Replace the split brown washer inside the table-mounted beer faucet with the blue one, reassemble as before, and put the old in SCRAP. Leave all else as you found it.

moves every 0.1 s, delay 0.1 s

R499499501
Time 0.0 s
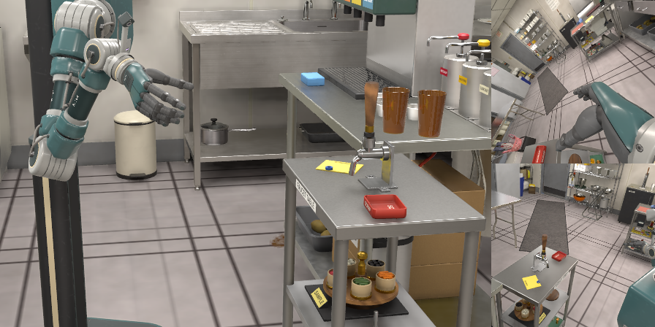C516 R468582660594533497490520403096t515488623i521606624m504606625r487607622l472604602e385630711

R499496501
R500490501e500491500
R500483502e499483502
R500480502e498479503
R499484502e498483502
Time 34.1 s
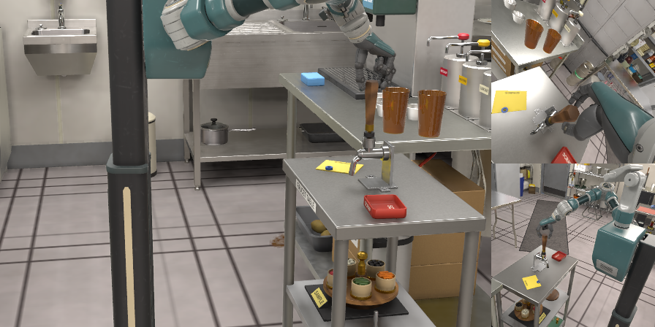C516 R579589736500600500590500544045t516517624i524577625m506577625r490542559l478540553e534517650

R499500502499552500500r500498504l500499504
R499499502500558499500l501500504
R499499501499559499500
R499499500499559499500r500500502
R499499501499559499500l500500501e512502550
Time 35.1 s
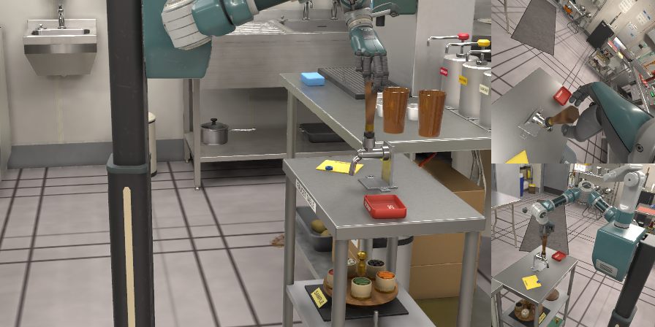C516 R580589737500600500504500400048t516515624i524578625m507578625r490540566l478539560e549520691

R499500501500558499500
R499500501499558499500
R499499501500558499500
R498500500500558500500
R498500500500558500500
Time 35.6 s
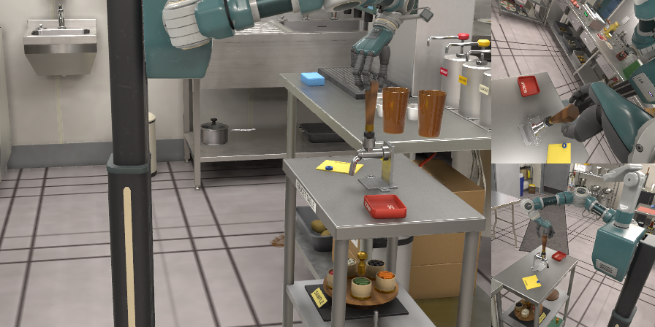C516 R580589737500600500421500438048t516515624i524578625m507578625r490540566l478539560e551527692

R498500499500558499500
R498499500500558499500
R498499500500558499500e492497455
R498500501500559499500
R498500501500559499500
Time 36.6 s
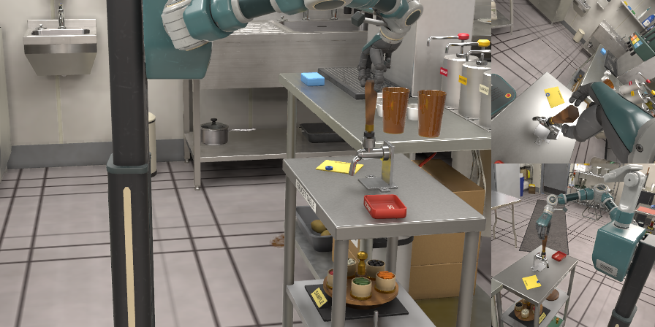C516 R579588736499600500481500598048t516515624i524578625m507578625r490540566l478539560e538520653

hold
R499500501500500499500
hold
hold
R498500501500498500500t499505500i500496500m500496500
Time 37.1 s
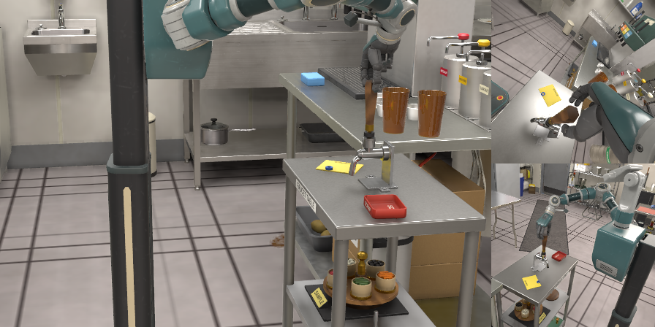C516 R580589737500600500488500599048t516515624i524578625m507578625r490540566l478539560e537519652

R499500501500496500500t499511500i500490500m500490500
R499500501500495500500t500512500i500489500m500489500
R499500501500493500500t500511500i500489500m500489500
R498500501500488500500t500500499i500502500m500501500
R498500501500481500500t501508497i499500499m500498498r500500498l500500498
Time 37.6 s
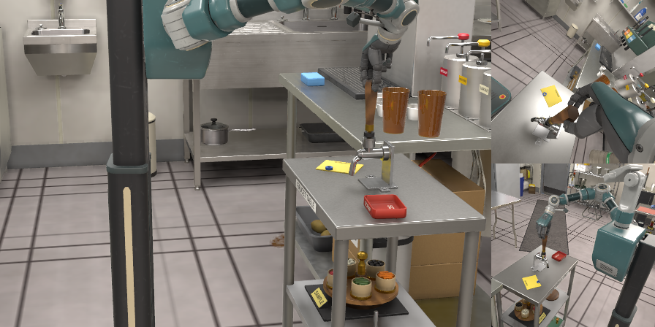C516 R580589736500600500479500598029t515524625i524567625m507569626r490540566l478539560e538521653

R499500501500466500500t502517495i499495498m499495497r500500497l501500497
R500499501500451500500t501514497i499495499m499495498
R500499502500443500500t500513497i499493499m500495499r500500497l501501497
R499498503500441500500t499515496i499491498m500493498r500500497e518509553
R499498502500441500500t499516495i499489497m500492497l500500498
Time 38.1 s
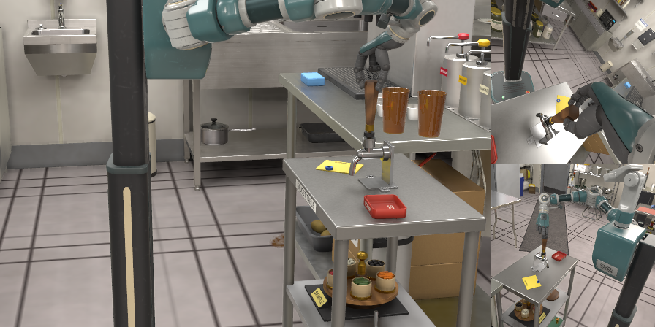C516 R580589736500600500424500565028t517527624i523570625m506569624r490540563l479540557e546528665

R499499502499441500500r500500497l500500498
R499498502499441500500t499519494i499487497m500490497l500500498
R499498502499441500500r500501497l500501498e501494539
R499498502500442500500e497483532
R499498502500442500500t499519495r500501498l500501498e493474526
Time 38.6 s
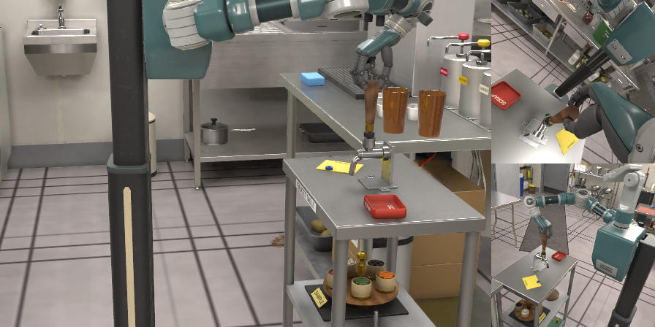C516 R580589736500600500406500467027t516527624i524569625m507569624r490540559l479540553e551529688

R499498501500441500500e492473517
R499499501499441499500
R499499501499441499500r500501499
R499499500500441500500e493481487
R499499500500441500500
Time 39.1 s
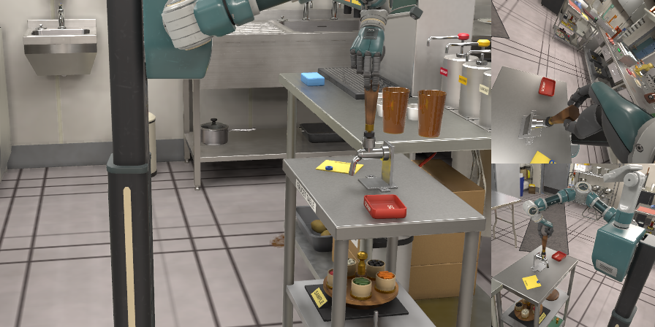C516 R580589737500600500481500402027t515526624i524569625m507568625r490541557l478541551e548517693

R498499500500441500500t500520494i498489497r499501499
R498499500500442500500
R498499500500442500500
R498500500500441500500
R498500499501441500500
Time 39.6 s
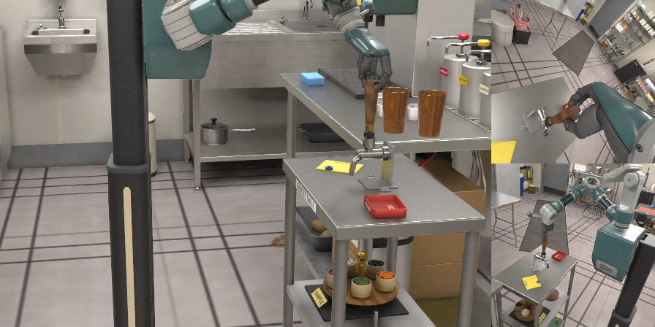C516 R579588737500600500582500443027t515526624i524568625m507568625r489543556l478541551e542510673

R498499499501441501500
R499498499500443501500
R499498501501448500500
R499498502501453500500
R498498502501462500500
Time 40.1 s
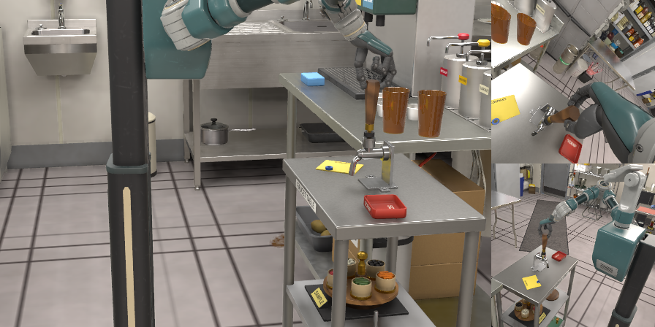C516 R579588736500600499593500537027t514526624i524568625m507568625r489543556l478541551e534517649

R499498502501478500500e494504487
hold
Rt502519495i499490498m499491497
Rt501514496i499493498m499494498
hold
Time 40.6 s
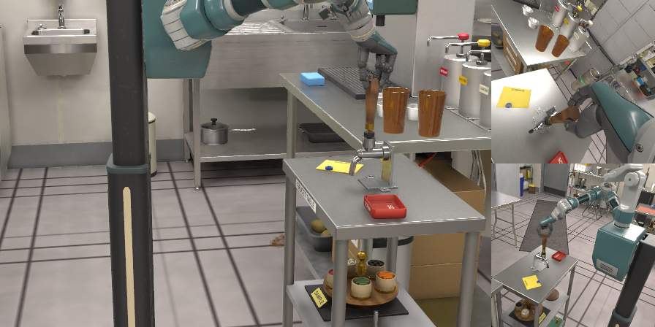C516 R580588736500600500580500561027t514526624i524568625m506568625r489543556l478541551e532518646

hold
R499499501
hold
hold
R499492501
R501485500
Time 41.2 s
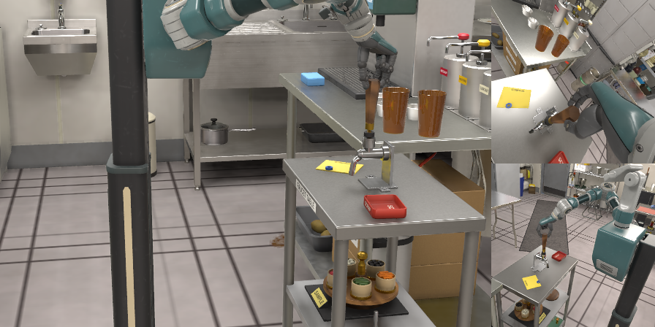C516 R580588736500600500580500560028t514526624i524568625m506568625r489543556l478541551e532517646

R508484496t502515496i499492498m500493497
R517490490
R529497482t502518495i499491498m500492497
R538501477t502520494i499490497m500491497
R543503475500503500500t502521494i499489497
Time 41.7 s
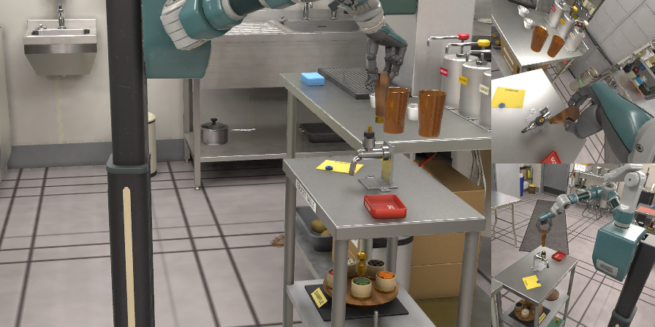C516 R589583730500600500580500560027t514526624i524568625m506568624r489543556l478541551e531519643

R543506475500507500500e503509500
R540513476500514499500e505506504
R536521478499520499500
R527533484499526499500
R518543490499531499500
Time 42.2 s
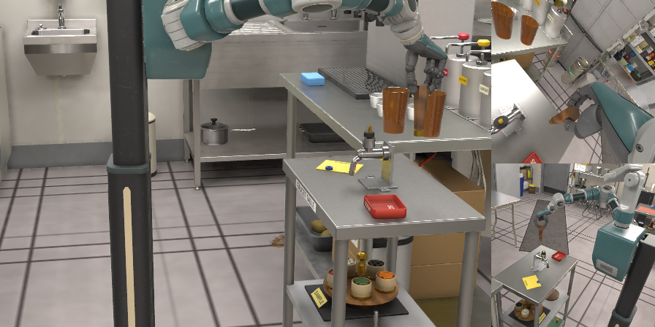C516 R609590716500600499591500541027t514526624i524568625m506568624r489543556l478541551e534523646

R508549496499532499500
R502550499499530499500
R499548501499524499500
R498543501499518499500
R498532502499510499500
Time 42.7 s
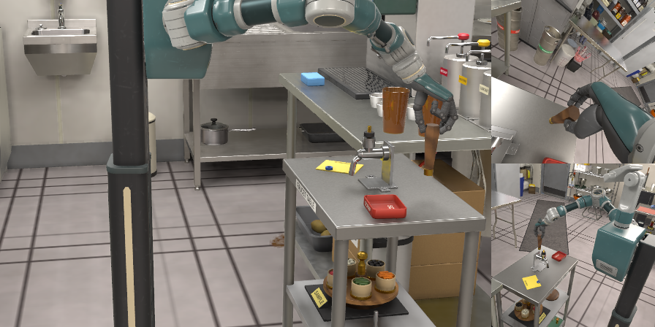C516 R613613713499600499600501496027t514526624i525568625m506568624r489543556l478541551e542531654

R498521502500504499500
R499514501
R498512501
R498507501
hold
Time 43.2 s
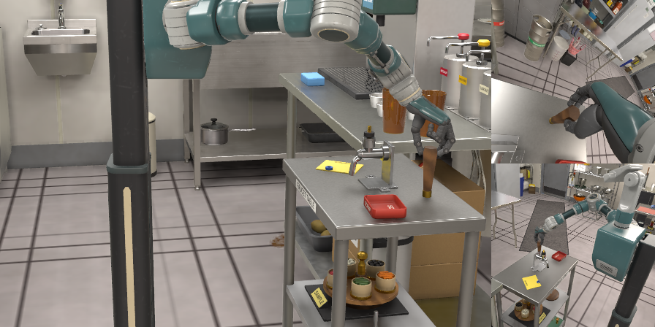C516 R613625714500600499599500487027t514526624i525567625m506568624r489543556l478541551e545538658

hold
hold
Rt501510498i499496499m500495499
R499499501t500499500i500500501m500499500
R499498501i500501500m500501500
R499498501t500499500i500502500m500502500
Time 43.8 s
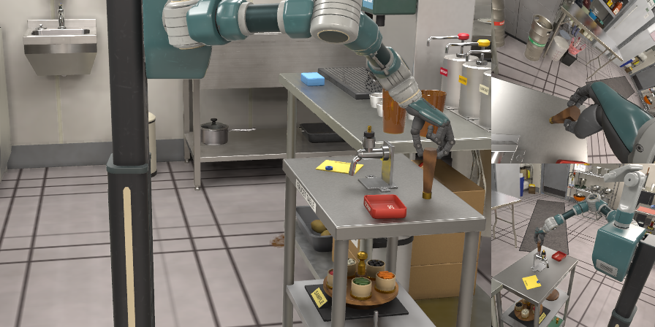C516 R613625714500600499599500487027t515526624i525567625m506569625r489543556l478541551e545538658

R499498501t500499500m500502500
R499497501t500498500i500503500m500503500
R499492501t500494500i500506500m500505500r500500503l500499502
R499487501500502500500i499506500m500504500r500499504l501498505
R499481501500510500500t500495500r500498507l500499504e501489506
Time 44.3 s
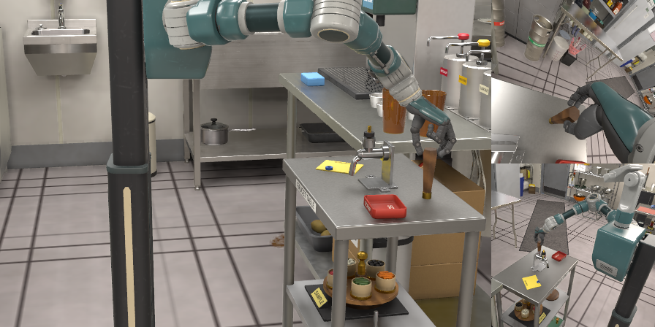C516 R613623714500600499599500487037t514521624i525572625m506574625r490542557l478541552e544536657

R498477501500521500500i499502500e504488514
R497474503499536500500r500501503l500500502e508488527
R494474505499549500500r500500502
R486481510499556500500r500500502
R478488514499558499500l501500502
